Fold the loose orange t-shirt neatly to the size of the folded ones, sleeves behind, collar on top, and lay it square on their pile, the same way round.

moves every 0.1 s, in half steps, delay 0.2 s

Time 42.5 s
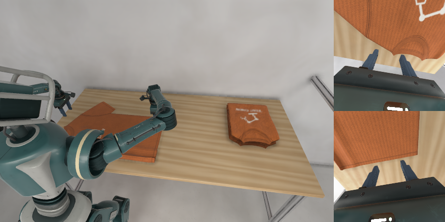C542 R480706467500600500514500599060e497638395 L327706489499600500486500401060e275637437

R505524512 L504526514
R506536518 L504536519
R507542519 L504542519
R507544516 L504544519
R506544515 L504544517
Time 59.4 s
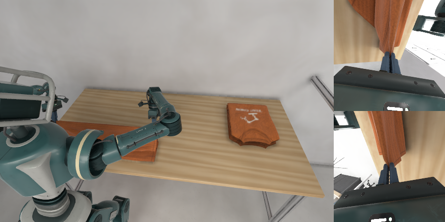C542 R478699436494591459513542590004e501637388 L323699458494591458487458410004e270637433

R505526525497500500500 L502526525497500500500
R504526527497500500500 L502526525497500500500
R502526525497500500500 L505526525497500500500
R503526524497498500500 L505526525497500500500
R505526525497500500500 L502528525496500502500
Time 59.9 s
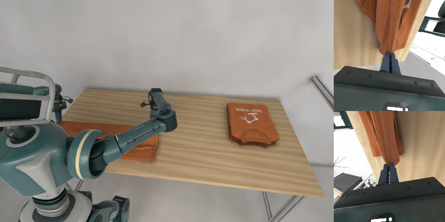C542 R479706443493589455513545588004e496641396 L324706465494589455487455412004e276640438

R504526527497500500500 L502526525
R504526527497500500500 L503526524
R505526525 L504526527499500502500
R505526525 L504526527497500500500
R504526527498498499500 L504526527
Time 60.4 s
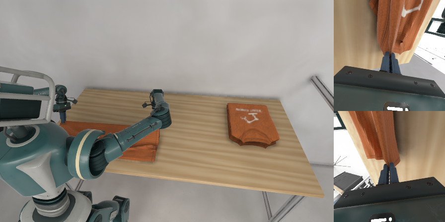C542 R480714450493588453513548587004e489645405 L325714472494588453488452413004e283644442

R504524527 L504524527
R504522527503500500500 L504524527
R504524527 L504524527504500501500
R504524529506500500500 L505524528507500501500
R504522529507500498500 L504522529508500499500
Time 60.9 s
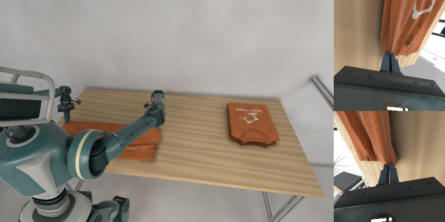C542 R481720457493588453512548587004e481650412 L326721479494588453488452413004e291649445

R505520531510500498500 L504522529508502499500
R505520531510500498500 L505520531510502498500
R505520528510498498500 L504518529510500498500
R504516527510498498500 L504516527510500498500
R503512524513500498500 L505514522511500499500
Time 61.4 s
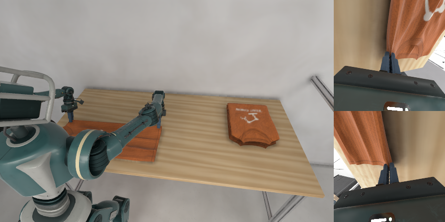C542 R482726465494591460513541590004e474654417 L327726488495591460487460410004e297652447

R503510518510500498500 L504510519508500499500
R501508514507500498500 L504508514507500498500
R501506511506500500500 L502506510506500500500
R500504506 L500504506
R500502503 L500500503503500500500
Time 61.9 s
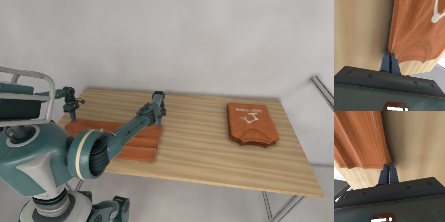C542 R482729470495594467513533593004e472655418 L328729492496594467486466407004e299653447

hold
hold
hold
hold
R500498500500500500514 L500500500500500500514
hold
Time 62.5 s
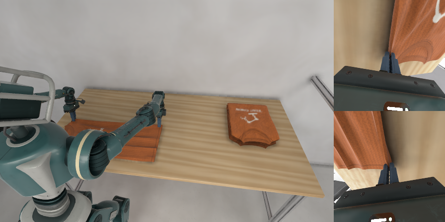C542 R482729471495594467513533594004e471656418 L328729493496595468486468406004e298653447

hold
hold
R500502500500500500512 L500500500500500500512
hold
R500500500
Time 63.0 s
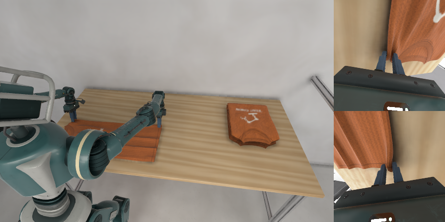C542 R482729471495594467513533594027e471656418 L328729493496595468486468406026e298653447

hold
R500500500500500500512 L500500500500500500512
R500500500
hold
hold
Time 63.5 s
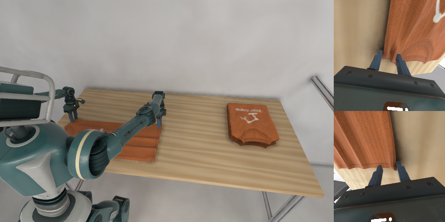C542 R482729471495594467513533594042e471656418 L328729493496595468486468406042e298653447

R500500500500500500508 L500500500500500500508
hold
R500500500501500498505 L500500500500500500506
R501498498 L499498502
R503494500503500500500 L499492502502498501500
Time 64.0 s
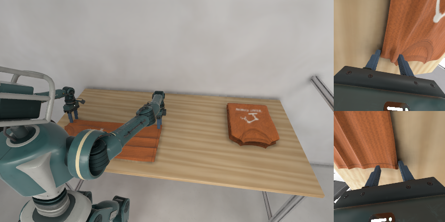C542 R482729471496595468513533594055e472655418 L328729493496595468486468406056e298653447

R503488500504500501500 L499486502
R503482500506502500500 L499482502503500500503
R500476500507502498500 L502476501507500498500
R500470500508500499504 L502468501508500499500e477470496
R503468500510500501500 L500464500508500499500
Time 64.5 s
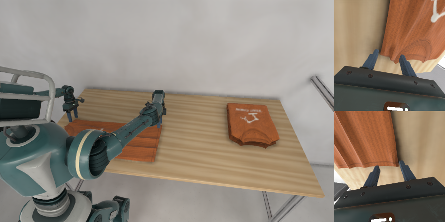C542 R483725471496596472514528595055e478652414 L328725493496596471487470405059e295650447

R506470500511500499503 L500462500508500499503
R507476498510500498500 L503462503508498499500
R507480498511504499500 L507460501508494499500
R512486495510508501500 L513462500507488501500
R518486491510512501503 L517462499507484501503
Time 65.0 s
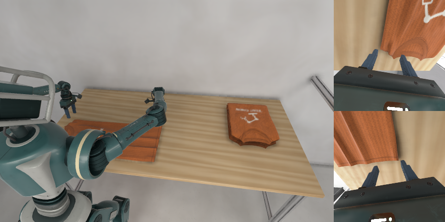C542 R484718470497598482515518597062e487646408 L329715493497598479489479403062e289643445

R522488487510516503500 L523464498509482502500
R524490484510520503500 L527466496507478504500
R528492482509524505500 L531466497507474504500
R532492480508528506500 L534468497506472502503
R534492479506530508500e525488461 L535470496506470502500
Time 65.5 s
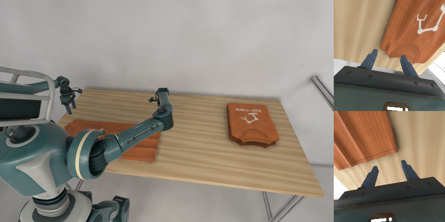C542 R490715467493599492531510595065e495644398 L335705493498599486508486401065e288637445

R533492476506530508503e524492465 L538472495506468502500
R533494476504532508500 L538474495506468502500
R533498476502532510500 L538476495506468502500
R535498477501532511500 L538478495506470502500
R532496477499530510503 L536478494503470503503
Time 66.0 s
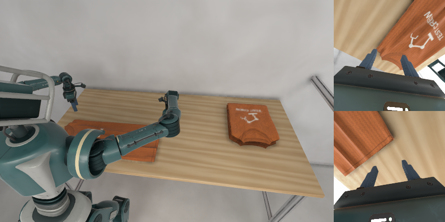C542 R499713460484599500557509582068e501643388 L345697491499600491537492408068e292633446

R529498478498530512500 L534482494503472503500
R525500479497528510500 L532484496504474501500
R525500479495526509500 L534484494504474501500
R524500481494526510500 L535484496503474500500
R524502481494526510500 L534484494503474500500
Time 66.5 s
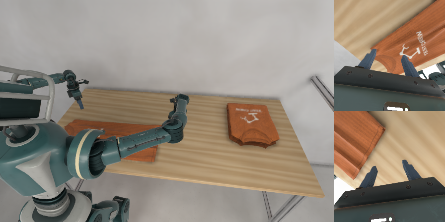C542 R507712455475597504575517563071e504644382 L355692490499600494561496421071e297630447

R521504481494526510504 L535484493503474500504
R521504481494526510500 L535486493504474501500
R522504480493526512500 L536486494504474501504e529482503
R522506480493526512500 L538486493503474500500
R521506478491526511500 L536488491502474501500
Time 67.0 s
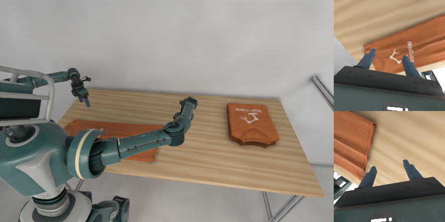C542 R513713449466594505586529541075e504645379 L365688488500600497578499438076e303626448

R520506480491526511500 L536488491502472501500
R520508480490526512503 L538490493503472500500
R520510480490526512500 L539492491503474500500
R518510481490526512500 L539492491501474498503
R517510480490524512500 L536492491501474498500
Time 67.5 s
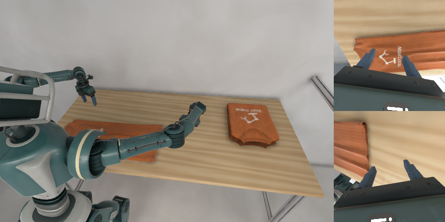C542 R519715444457590507589542516078e505648379 L375685486500600499592500460076e311624449

R514510483489522509500 L533494491500476500500
R512508486491518508500 L528498492500480500500
R510508488491514508503 L524500494500484500500
R507508488492512506500 L519500496502488501500
R506506492496510505500 L515500497502490501500
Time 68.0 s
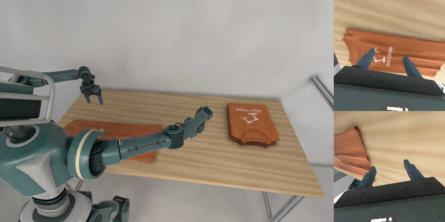C542 R523718439450586507586551494079e503651381 L383684484500600499598500480079e318623449

R505504494497506503500 L510498498500492500500
R501502498499504502500
R500500500 L503500500
hold
hold
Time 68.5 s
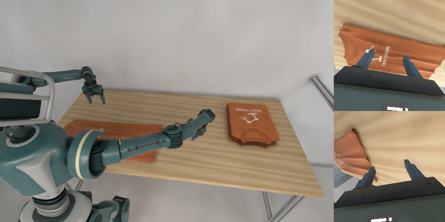C542 R524719438448585508584553488081e503652381 L386684483500600499599500486079e320623449

hold
R496498499 L500502497501500498500
R490496497498500499500 L501504496
R483492496497500497500 L503504497
R477488493498500496500 L507506498500500500497
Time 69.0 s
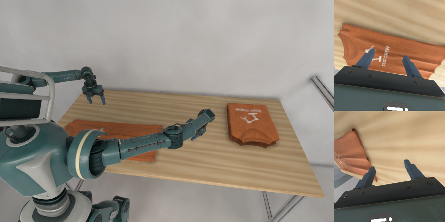C542 R523718438448585508584552488081e504651379 L386684483500600500599500486079e319623449

R468486489500500494500 L511510496
R459480486499500492497 L512514495500500500497
R450476484498500490500 L514516493
R440474484498500490500 L514518493
R433474483498498490500 L516520493
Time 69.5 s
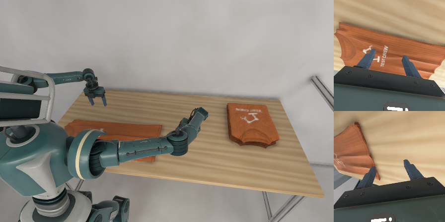C542 R513714435455589506588546487078e508645366 L389687482500600500599500486075e322624449

R430474483498498490500 L516522493
R428476483499500489500 L516524493
R426480485499500489497 L516524493500500500497
R425486487498500490500 L516524493
R425492489496500492500 L515524494
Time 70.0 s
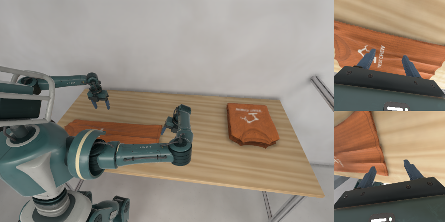C542 R494707430465594505593535487075e509642354 L394693480500600500599500486073e326627449

R425496489498500490500 L514524496
R422500490498498490500 L512524495
R421502491498498490500e500494518 L512524495e507508498
R420500493498500490497e501494527 L512524495
R418500491499500492500e500498534 L512524495
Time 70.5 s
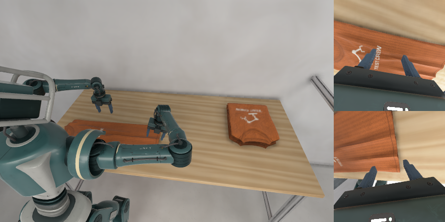C542 R473706427475597503596525487075e509642355 L397700478500600500599500486072e329631449

R418502491499500492500e496500541 L511526496
R417502493498500490500e495498553 L511526496
R417502493496500492500e491498563 L511526496
R417502493498500493500e486498569 L511526496
R417504496499500492500 L511526496
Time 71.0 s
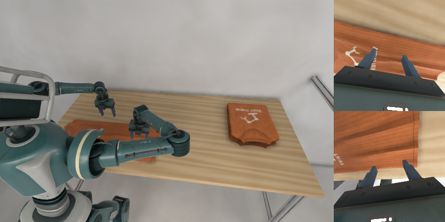C542 R451707425484599502598516486072e508641368 L400707477500600500599500486072e333635449

R418504499499500492500 L511528496
R418504499498500493500 L508528496
R419504500498500493500 L505528497
R419506500498500493500 L504528498
R419508503498500493500e441502589 L504528498
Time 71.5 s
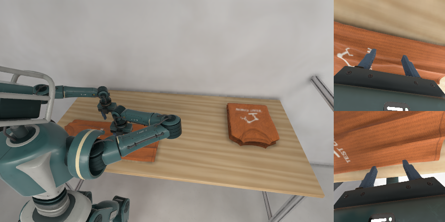C542 R428708424492600501599508486072e499642391 L403714476500600500599500486072e336639449

R420512505500500494500e431500585 L504528498
R415520504500500494500 L503528500
R414532506500500494500 L500528500
R427542506500500494500 L499526502
R444546505 L500526500
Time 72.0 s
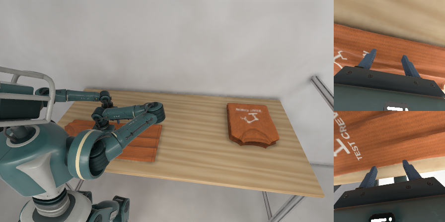C542 R405713425498600500599502486072e479644415 L404722476500600500599500486072e338644448

R466546503501498498500 L501522498
R483544501 L500518500
R493540499 L500514500
R497536500 L500512500
R499526502 L500508500
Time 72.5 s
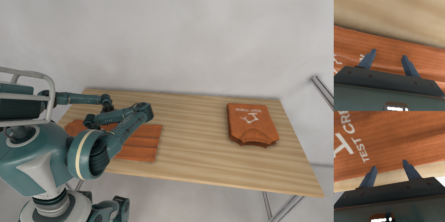C542 R396725426500600500599500486072e468652421 L404728476500600500599500486072e339647448

R500516500 L500504500
R500508500
hold
hold
hold
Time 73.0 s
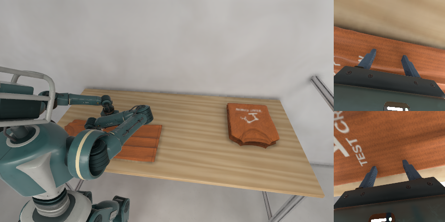C542 R396729426500600500599500486072e468655420 L404729476500600500599500486072e339648448

R500500500 L500502500
R500504500 L500506500
R500506500 L500508500
R500506500 L500508500
R500506500 L500508500
R500508500 L500508500
R500508500 L500508500
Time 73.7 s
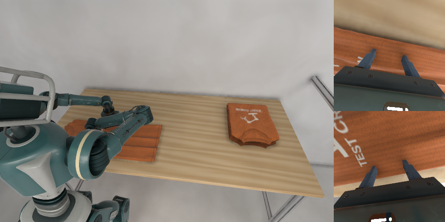C542 R396730426500600500599500486072e468655420 L404731476500600500599500486072e340649447

R500506500 L500508500
R500506500 L500506500501500498497
R500506500 L500506500
R498506499 L500508500500500500500
R500506500 L500508500
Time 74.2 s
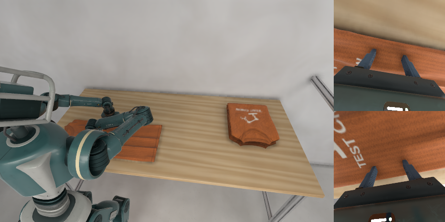C542 R396732426500600500599500486072e468657420 L404733476501600500599499486069e339650447

R500508500 L500508500
R500508500
L500508500500500500503
hold
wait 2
R500506500500500500493 L500508500500500500496
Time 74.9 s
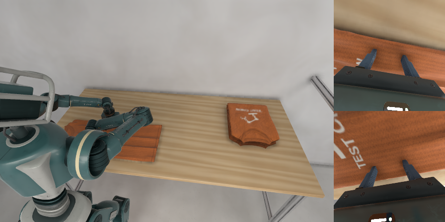C542 R396733426500600500599500486072e467657420 L404733476500600501599500486069e340651447

hold
hold
hold
R501504498497500500494 L498506499499500502493
R501506498
L500508500
